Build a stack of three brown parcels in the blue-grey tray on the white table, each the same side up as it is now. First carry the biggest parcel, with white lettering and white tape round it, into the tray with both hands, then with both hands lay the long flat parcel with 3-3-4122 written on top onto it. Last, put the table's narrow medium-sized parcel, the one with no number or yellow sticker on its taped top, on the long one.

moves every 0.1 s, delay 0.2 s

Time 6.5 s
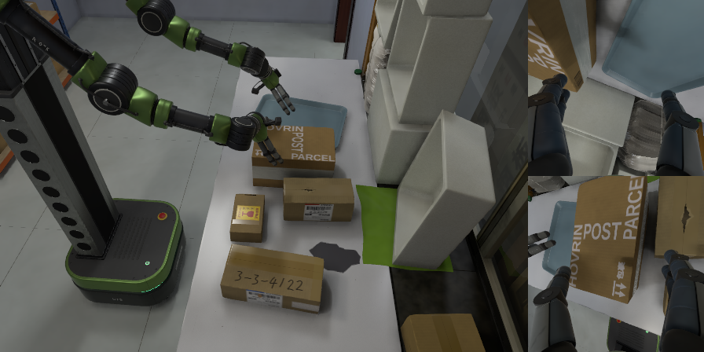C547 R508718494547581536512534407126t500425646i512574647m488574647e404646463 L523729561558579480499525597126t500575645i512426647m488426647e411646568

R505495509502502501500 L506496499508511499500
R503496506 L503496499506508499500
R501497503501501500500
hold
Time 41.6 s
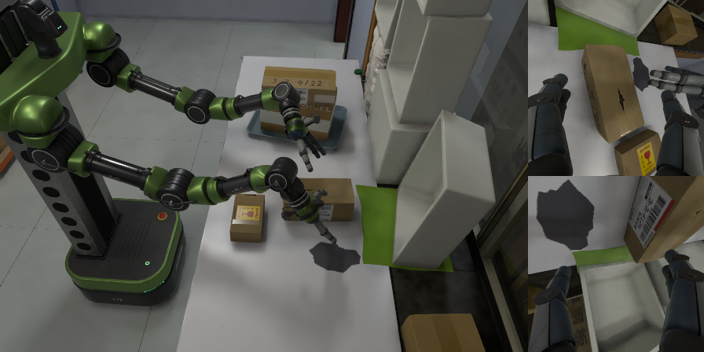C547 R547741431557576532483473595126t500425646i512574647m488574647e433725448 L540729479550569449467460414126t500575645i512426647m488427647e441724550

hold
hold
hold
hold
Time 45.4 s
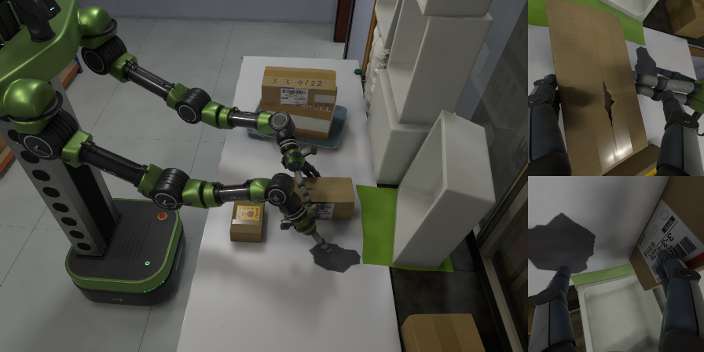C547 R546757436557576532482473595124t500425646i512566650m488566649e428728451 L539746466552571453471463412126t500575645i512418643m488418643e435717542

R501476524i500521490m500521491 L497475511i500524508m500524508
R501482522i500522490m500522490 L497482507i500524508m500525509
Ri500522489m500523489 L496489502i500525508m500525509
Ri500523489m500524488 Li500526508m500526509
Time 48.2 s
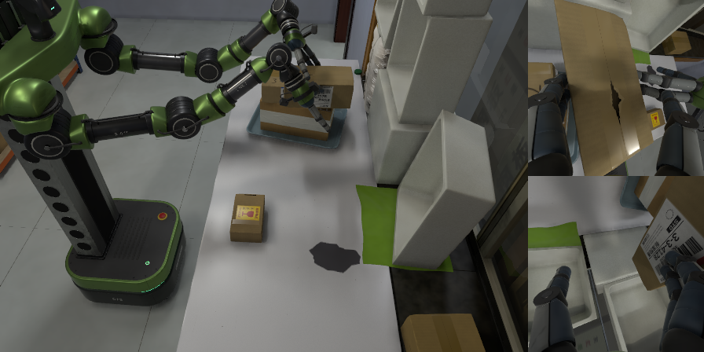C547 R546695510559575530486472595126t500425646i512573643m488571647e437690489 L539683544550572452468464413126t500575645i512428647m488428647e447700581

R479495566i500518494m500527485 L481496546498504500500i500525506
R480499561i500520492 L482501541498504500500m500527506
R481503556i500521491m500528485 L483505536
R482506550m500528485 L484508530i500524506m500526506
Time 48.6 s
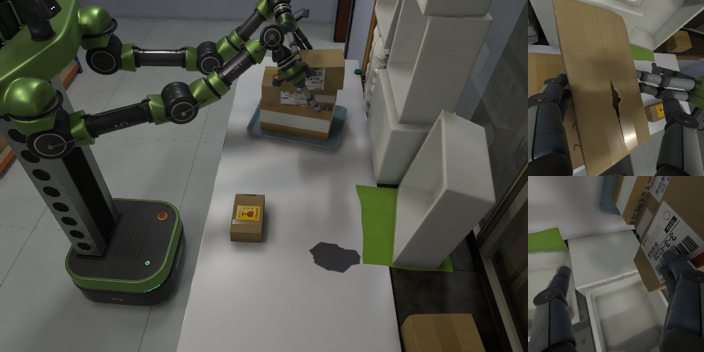C547 R540693530558575530487472595126t500425646i512571646m488571647e433684500 L534680564550572451467464413126t500575645i512428647m488428647e446700593

R484509544502500499500i500521490 L486511524
R486511537m500527484 L489514516497504500500
R488513531i500520490 L491515510i500525506
R490512524 L493515503
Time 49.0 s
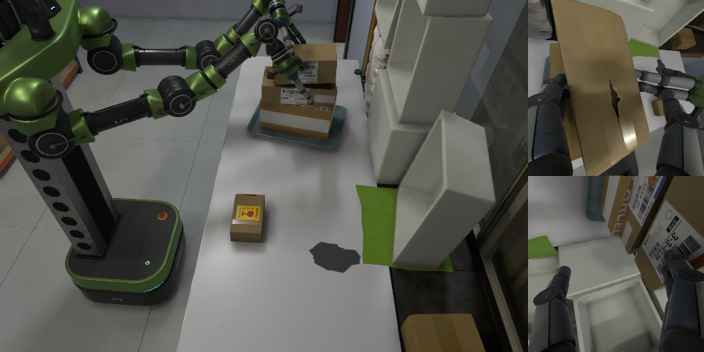C547 R536696544559575530488472595126t500425646i512573647m488573647e430684508 L530683577550572451467464413126t500575645i512427647m488427647e443703601

R492511518i500521489 L495514498
R494508514m500527484 L496510493i500525506m500527506
Ri500521488m500526484 Li500525506
R495504511500499500500 L498502489
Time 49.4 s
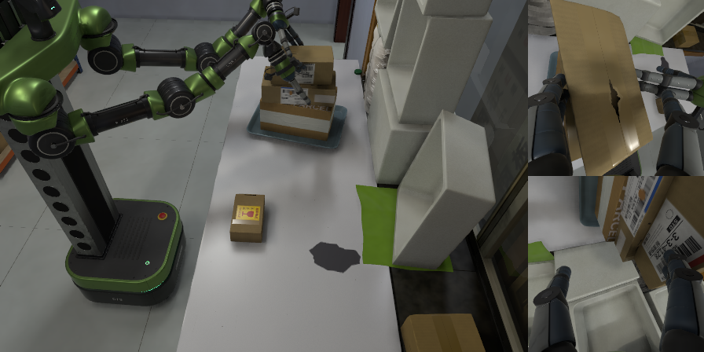C547 R535700548559575530488471595126t500425646i512574648m488575646e429687511 L528688582550572451466464413126t500575645i512426647m488426647e442707604

hold
Rm500522487 Li500527507m500528507
Ri500518490m500521487
R495502510m500520487 L499500489i500528507
R495502505m500520488 L499500493
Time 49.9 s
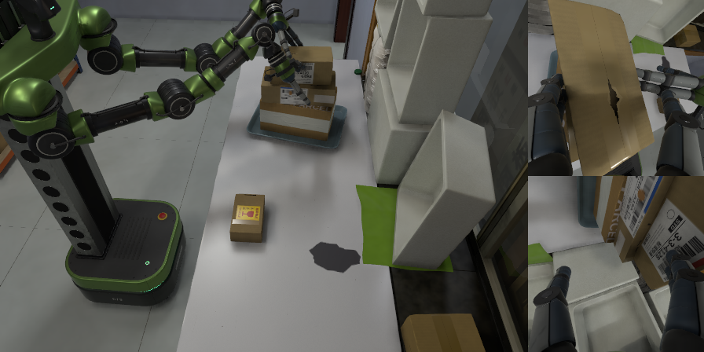C547 R535701549559574531488470595126t500425646i512576646m488578645e429688511 L528689582550572451466464413126t500575645i512424646m488425646e441708605

R495502499i500517491m500519489 L500500499
R495502492 L501500506i500528507m500528507
R495499487i500514492m500516491 L501498511
R495490484i500511493m500512492 L500489513i500520504m500520504
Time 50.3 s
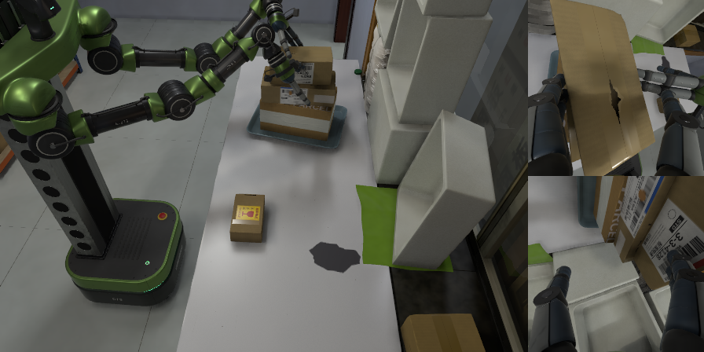C547 R534701548559574532488470594126t500425646i512578645m488580644e429690510 L528689583550572451466464413126t500575645i512428647m488428647e441708605

R495478484i500505496m500508495 L499478513i500512502m500512502
R494467485i500499500m500502498 L496466511i500503500m500503500
R493462486499500499500i500490505m500490505 L491461510i500490498m500495499
R490466485498499498500i500487507m500484508 L480461511499498500500i500480496m500481496
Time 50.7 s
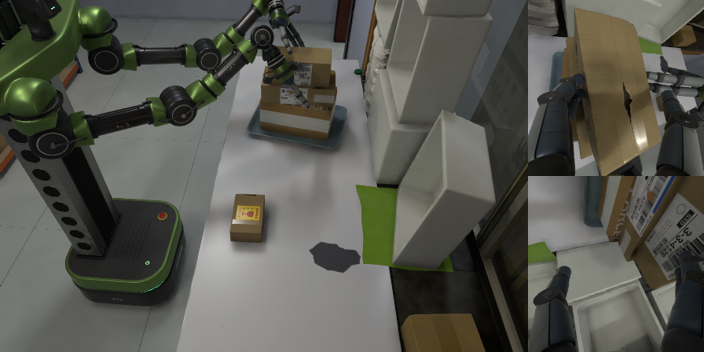C547 R534699544559574532487471595126t500425646i512589639m488591638e429693509 L529686588548571448464462415110t500575645i512449652m488448653e441703608

R486474482497498497500i500488506m500486507 L467463514499496499500i500480495m500480495
R482483479496498497500 L455467516498494499500m500484495
R480490476496497496500m500496502 L448471517498494498500
R479494475496497496500 L446475517497494499500i500497499
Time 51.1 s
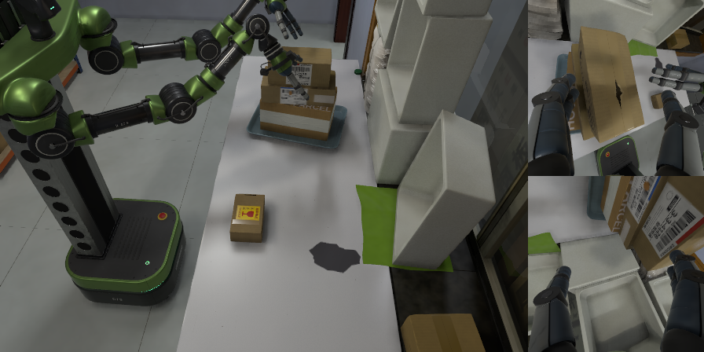C547 R531688539560574531485473595126t500425646i512578645m488578644e430691508 L524674592549570449465462414125t500575645i512432649m488434650e441697612

R479496475496497496500 L448477517498494499500
R481497477497498496500 L453479515498494499500
R484497480497498497500 L459482512498495499500
R489498487498499498500 L472488508
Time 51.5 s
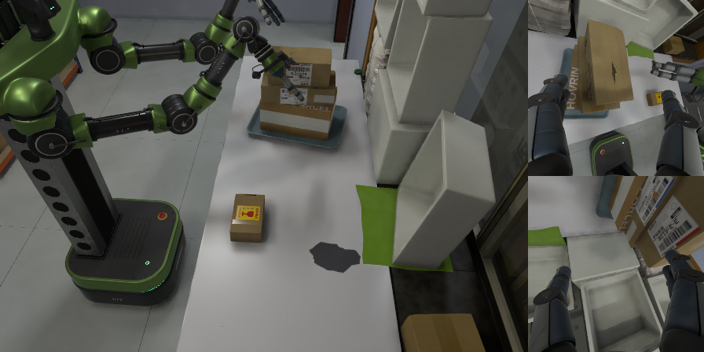C547 R525685531562572529481478596126t500425646i512575646m488574646e430701506 L507665598554568451471460413126t500575645i512426647m488427647e437704618

hold
hold
L498499499
hold
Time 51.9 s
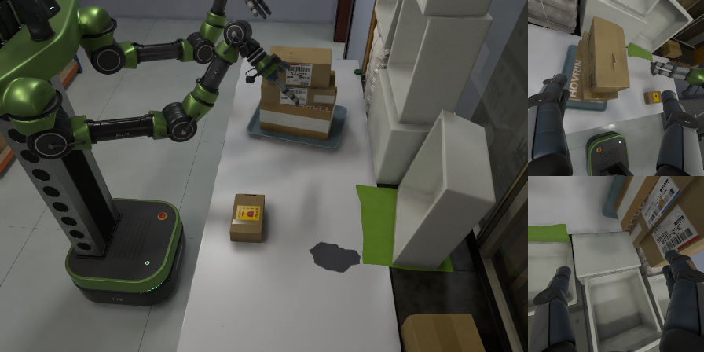C547 R521685526564571529479481596126t500425646i512575646m488574646e429707504 L497660602557567452475459412126t500575645i512426647m488426647e433706623

hold
hold
R499499498
R499499497 L498499497
hold
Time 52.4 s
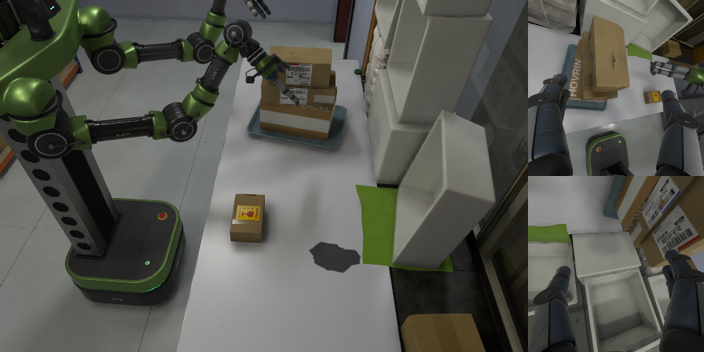C547 R521685526564571528479481596126t500425646i512575646m488574646e429706504 L497660602557567452475459413126t500575645i512426647m488426647e433706623

hold
hold
R498499499
hold
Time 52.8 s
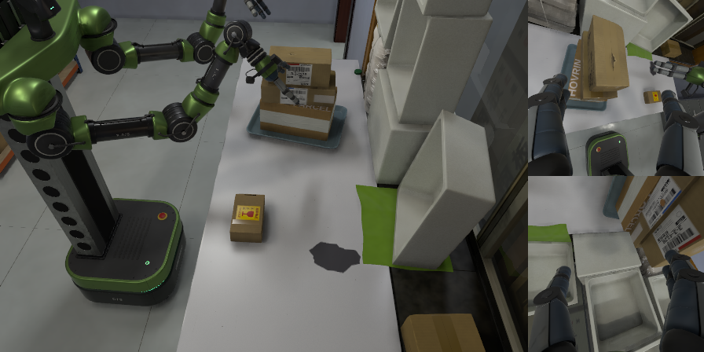C547 R521685526564571528479481596126t500425646i512575646m488574646e429707504 L496660601557567452475459413126t500575645i512426647m488426647e433706623

hold
hold
hold
hold
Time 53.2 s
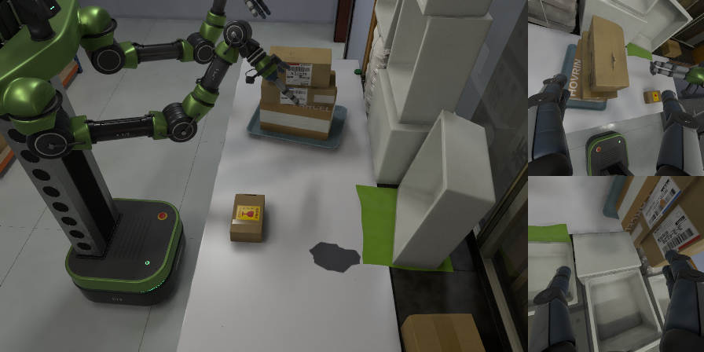C547 R521685526564571528479481596126t500425646i512575646m488574646e429707504 L496660601557567452475459413126t500575645i512426647m488426647e433706623

hold
hold
hold
hold
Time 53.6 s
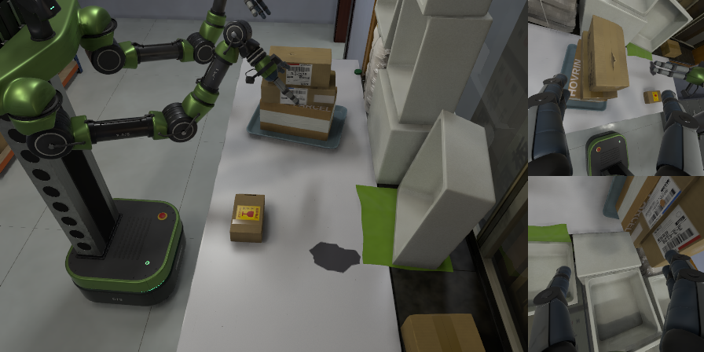C547 R521685526564571528479481596126t500425646i512575646m488574646e429707504 L496660601557567452475459413126t500575645i512426647m488426647e433706623

done
